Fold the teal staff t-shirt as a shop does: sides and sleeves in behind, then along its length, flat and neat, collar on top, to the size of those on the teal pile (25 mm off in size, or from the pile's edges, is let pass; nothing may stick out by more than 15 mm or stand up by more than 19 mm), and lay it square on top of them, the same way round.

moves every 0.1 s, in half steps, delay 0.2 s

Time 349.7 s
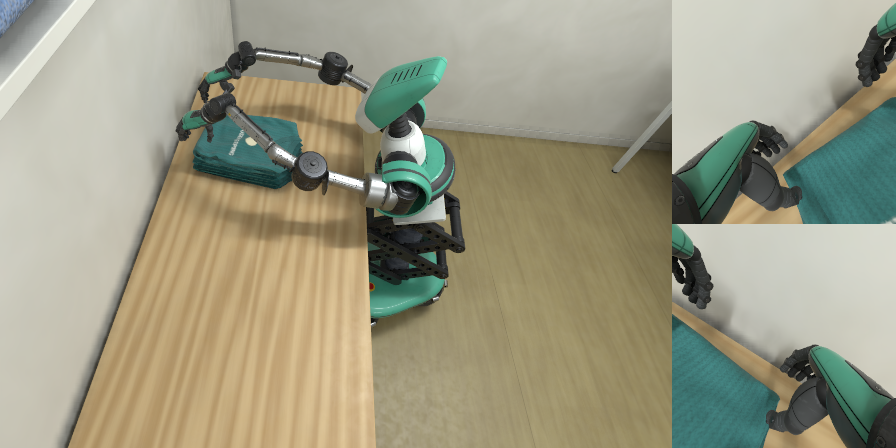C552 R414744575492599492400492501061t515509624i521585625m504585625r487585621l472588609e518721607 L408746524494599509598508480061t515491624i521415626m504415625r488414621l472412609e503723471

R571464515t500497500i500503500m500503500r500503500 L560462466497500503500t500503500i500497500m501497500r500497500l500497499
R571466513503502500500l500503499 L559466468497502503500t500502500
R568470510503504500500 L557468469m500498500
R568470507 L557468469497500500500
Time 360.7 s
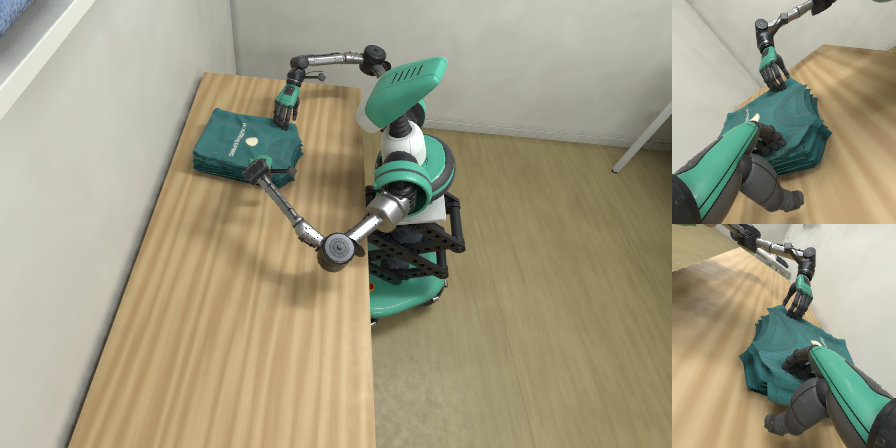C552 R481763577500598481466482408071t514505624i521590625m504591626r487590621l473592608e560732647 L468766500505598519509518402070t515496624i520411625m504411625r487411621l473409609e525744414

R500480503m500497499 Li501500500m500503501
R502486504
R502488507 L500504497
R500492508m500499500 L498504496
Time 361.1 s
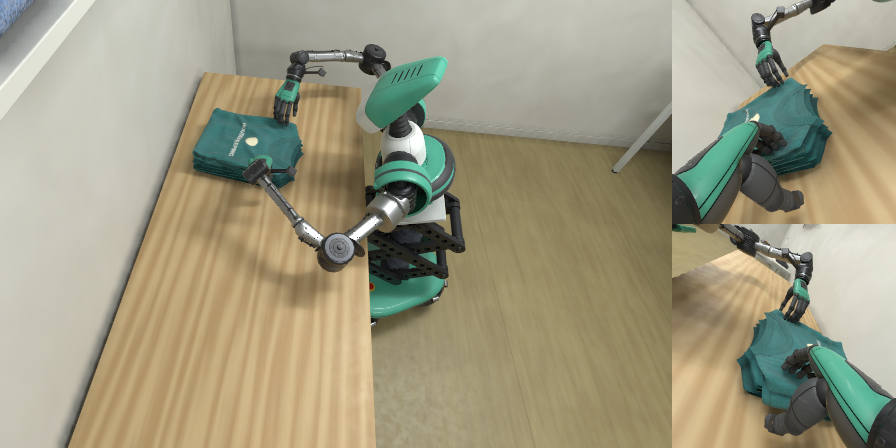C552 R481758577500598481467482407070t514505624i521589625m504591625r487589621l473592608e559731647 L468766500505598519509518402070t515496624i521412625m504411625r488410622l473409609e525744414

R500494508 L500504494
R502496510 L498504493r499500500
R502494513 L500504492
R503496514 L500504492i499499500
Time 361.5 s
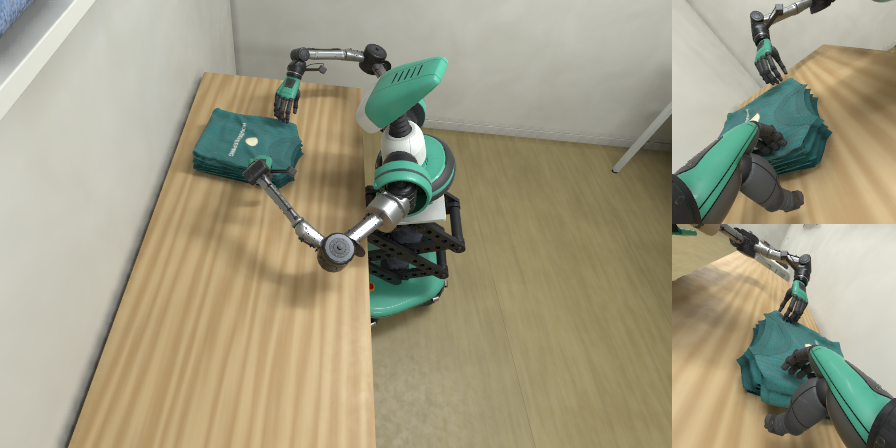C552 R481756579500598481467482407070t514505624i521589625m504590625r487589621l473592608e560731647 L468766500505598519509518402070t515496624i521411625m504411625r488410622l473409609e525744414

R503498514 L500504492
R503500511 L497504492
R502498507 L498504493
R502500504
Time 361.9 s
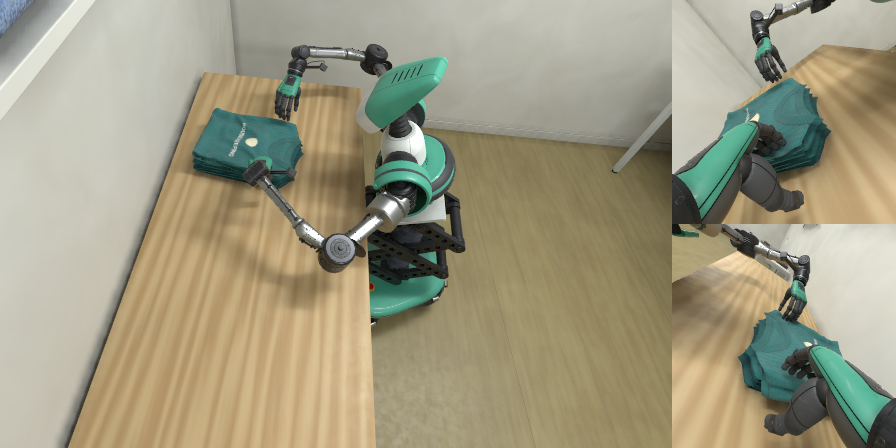C552 R482756582500598481467482407070t514505624i521589625m504589625r487589621l473592608e561731647 L468766499505598519509518402071t515496624i521410625m504410626r487410622l473409609e526744413

R500500503 Li500501500
L500502497r500501499
Lm499504499
hold
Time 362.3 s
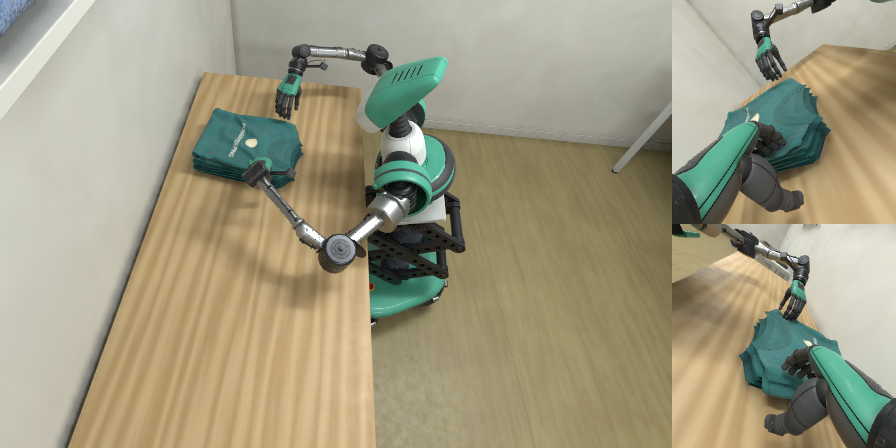C552 R482756583500598481467482407070t514505624i521589625m504589625r487589621l473592608e562731647 L468766498505598519509518402071t515496624i521410625m504410626r487410622l473409609e526744413

Li501501501
Lm500503500
Lr501500501
hold
Li500501500
Li500501499
Lm500502501
hold
Lr499500500
hold
R500500506
R502500513501500501500
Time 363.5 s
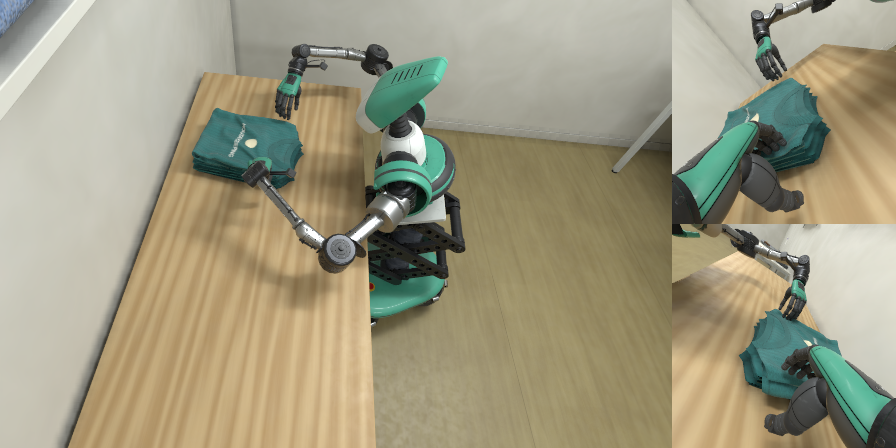C552 R482756583500598481467482407070t514505624i521589625m504589625r487589621l473592608e562731647 L468766498505598519509518402070t515496624i521411625m504411626r488410622l473409609e526744413

R503500528501498501500
R505502541503496503500 Li500499500
R505506552503496503500
R505508552503494503500 Lm501502500
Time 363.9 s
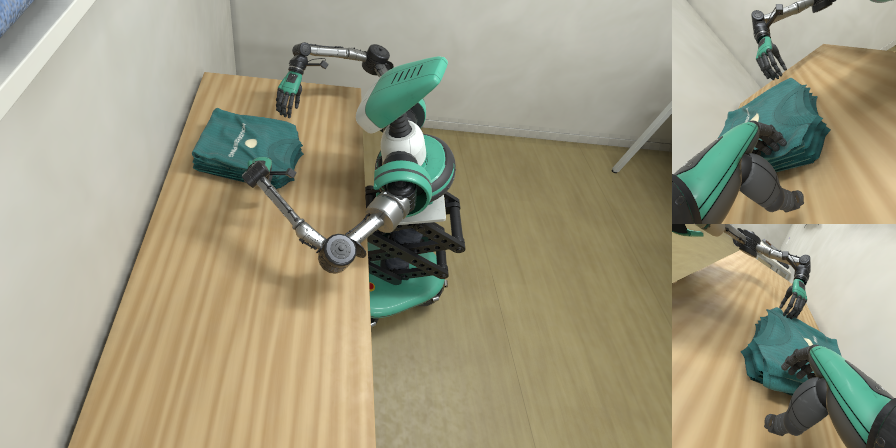C552 R482756587500598482468483407070t514505624i521589625m504589625r487589621l473592608e563732648 L468766498505598519509518402070t515496624i521411625m504411626r487410622l473409609e526744413

R505512552503494503500
R505516549503496503500 Lr500500499
R505522549504496501500
R505526547504496501500
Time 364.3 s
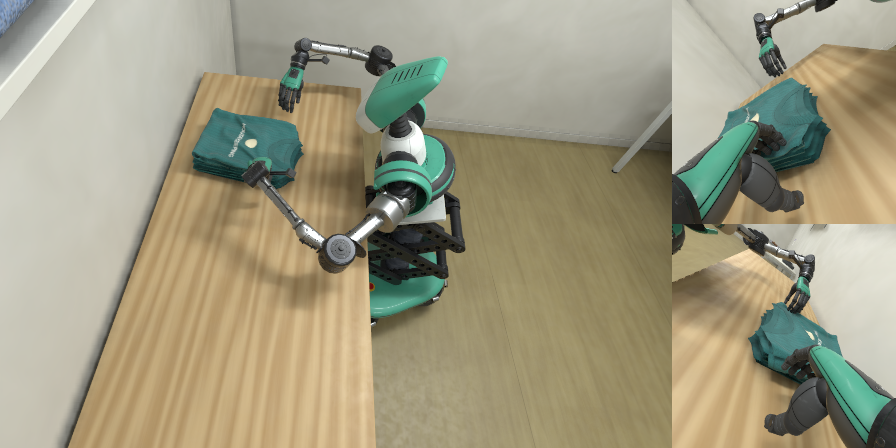C552 R483758598498599484472484406070t514505624i521589625m504589625r487589621l473592608e566733649 L468766498505598519509518402070t515496624i521411625m504411626r487410622l473409609e526744413

R505534544503496503500 Lm500501499
R505538541503496503500 Lr500500501
R505534535501496501500
R502524524
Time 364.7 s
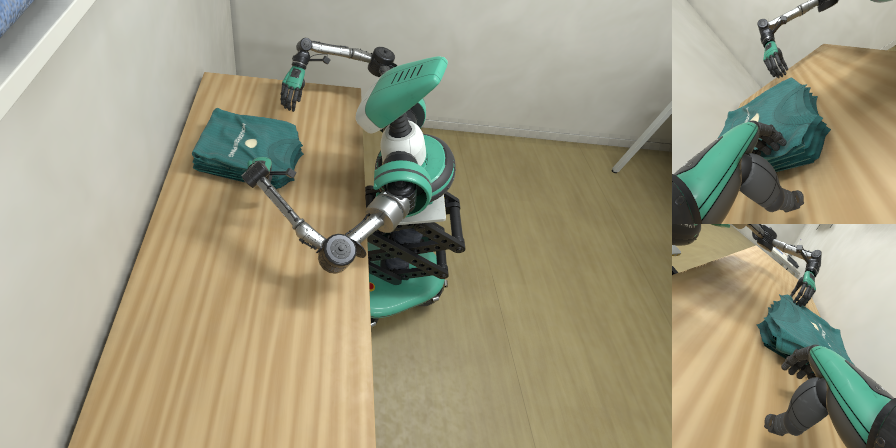C552 R484764608496599486474485404070t514505624i521589625m504589625r487589621l473592608e570734650 L468766498505598519509518402070t515496624i521410625m504411625r487410621l473409609e526744413

R502514513 Lm499502501
Li500501500
hold
Li500501501
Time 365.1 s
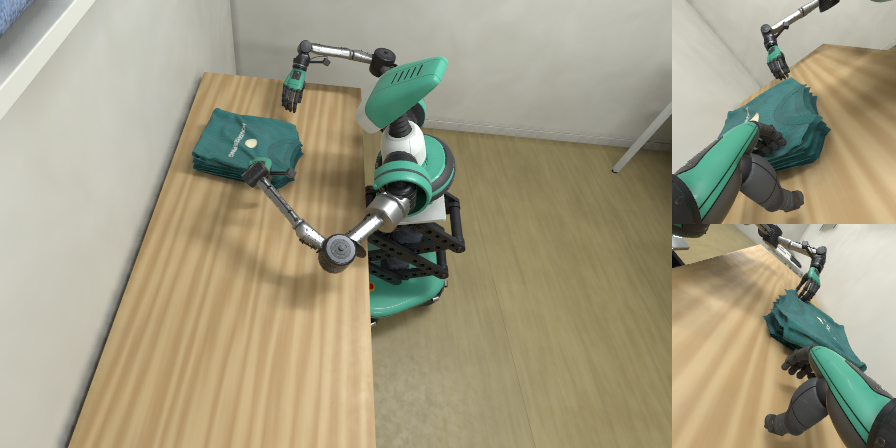C552 R485769612496599486476485404070t514505624i521589625m504589625r487589621l473592608e571735650 L468766498505598519509518402070t515496624i521410625m504410625r487410622l473409609e526744413

hold
Rt501500500i500501500 Lr501501500
Rt519509501i501511498m500505501r500502500
Rt546534493i503530491m500522500r500510499l498503499
Rt555559476i505543481m500545491r498531494l495511495 Lm500501500
Rt534575459i505541474m500551481r497540487l491522486 Li500500499
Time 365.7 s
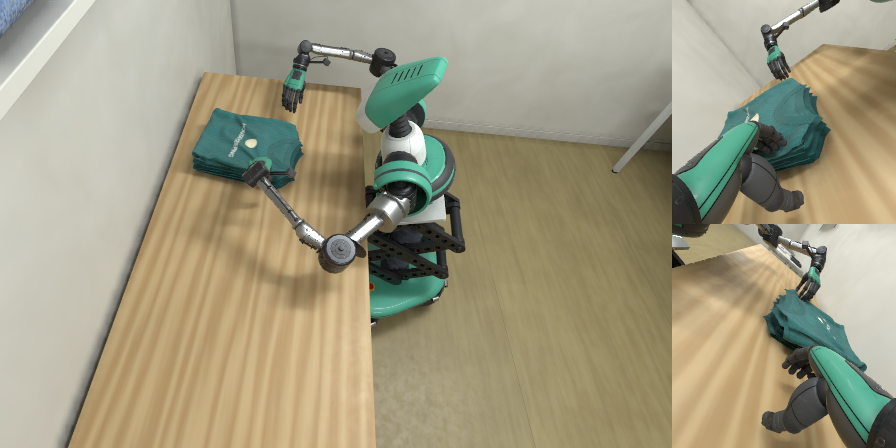C552 R485769612496599486476486404070t526509625i521596624m504593626r487591621l473592608e571735650 L468766498505598519509518402070t515496624i521411626m504411625r488410622l473409609e526744413

Rt496570455i503523482m500538478r496536483l490525481 Lr499501499
Rt481543471i501509491r497524483l493517485
Rt482518489i501504496m501508492 Lr499500500
Rt492505499r499507493l498504495
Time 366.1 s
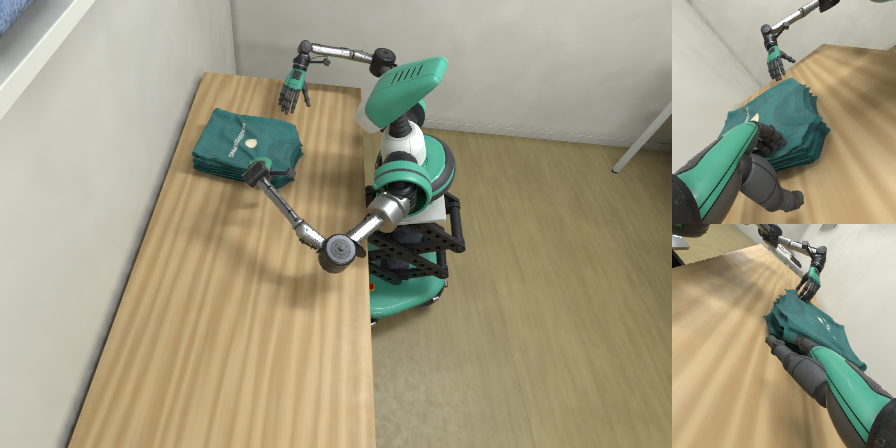C552 R485769612496599486476486404036t569594579i526641600m504648607r484635607l463617592e571735650 L468766498505598519509518402070t515496624i521411625m504411625r488411621l473409609e526744413

hold
R500502500
R501504499t499501500l500501499
R500508497496500502500 Lm501502501
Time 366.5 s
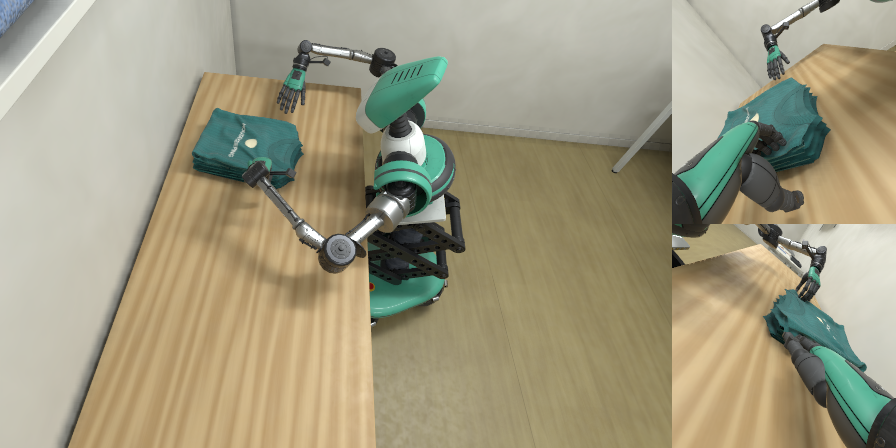C552 R485769612496599486476486404030t556603575i527644597m505653602r482645598l460622586e571735650 L468766498505598519509518402070t515496624i521411625m504411625r487411621l473409609e526744413

R500514497493498502500
R501520496492498503500t501500499 Li500500501
R501524493490500502500 Lr500499500
R501524490489500503500t500500499
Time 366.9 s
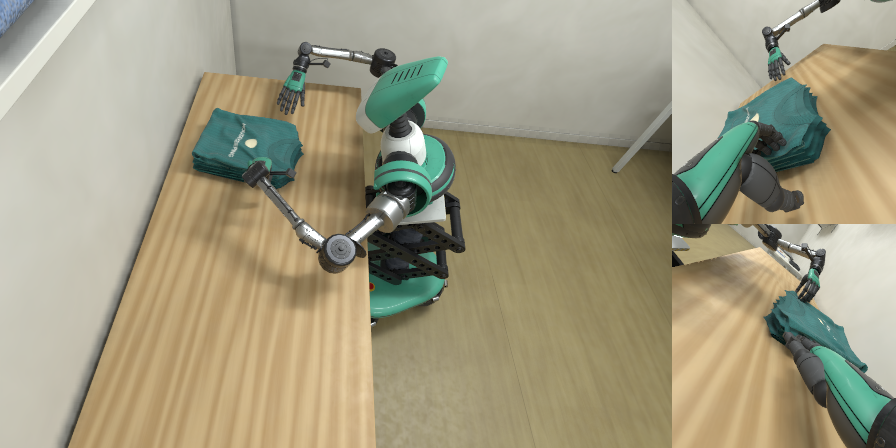C552 R485771612496598483477482404030t555604575i527644597m505653602r482645597l460623585e571736650 L468766498505598519509518402070t515496624i521411625m504411626r487410621l473409609e526744413

R500526492489498503500t499500500 Lm500501500
R500522489489498503500 Li500500499r501500500
R498520487490498502500
R498516484493498502500
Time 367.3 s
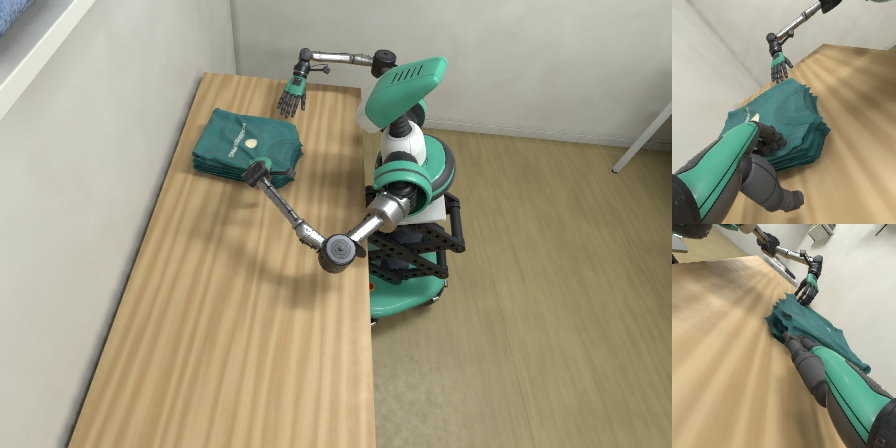C552 R485776610494597475478474406030t555604574i527644597m505653602r482645597l460623585e573737650 L468766498505598519509518402070t515496624i521411626m504411626r487410621l473409609e526744413

R498516484493498502500 Lm499501500
R495512485 Lr499500500
R494508483496498502500
R494502483
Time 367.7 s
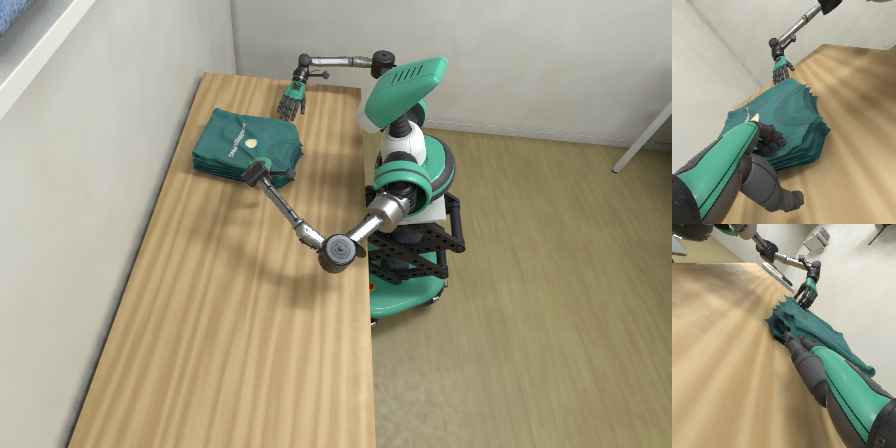C552 R484779606493595470480469407030t555604574i527644597m505653602r482645597l460623585e572738650 L468766498505598519509518402070t515496624i521410625m504411625r488410621l473409609e526744413

R497498483
R497496483e494490500
R497496483e496492499
R497492486
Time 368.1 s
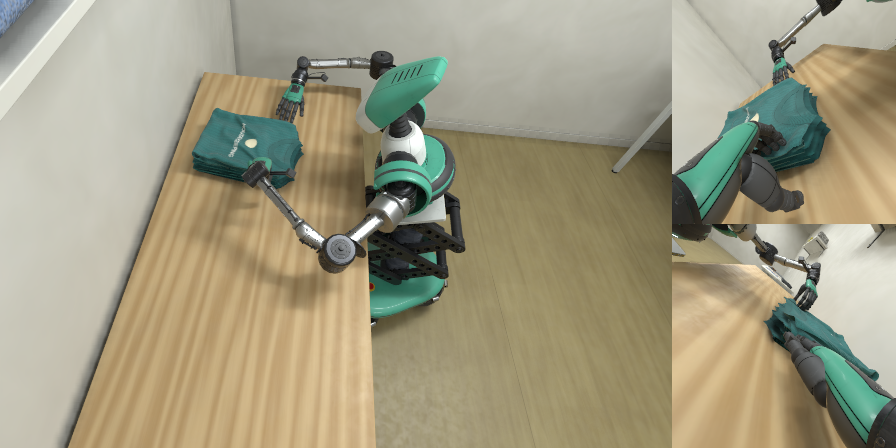C552 R483780603493595468480468407030t555604574i527644597m505653602r482645597l460623585e571739650 L468766498505598519509518402070t515496624i521410625m504411625r487410621l473409609e526744413

R500496486 Lm500501499
R497494486
R497494486
R497494486
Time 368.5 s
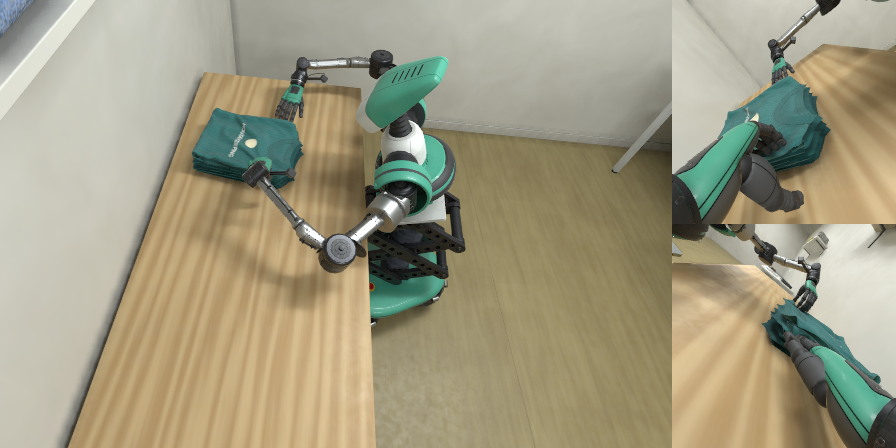C552 R483779600493595468481468407030t555604574i527644597m505653602r482645597l460623585e570737650 L468766498505598519509518402070t515496624i521410625m504411625r487410621l473409609e526744413

R498494487m499500500 Li500500501m500502501
R498494487
R498496490 Li500501501
R498498493 Lr501500500
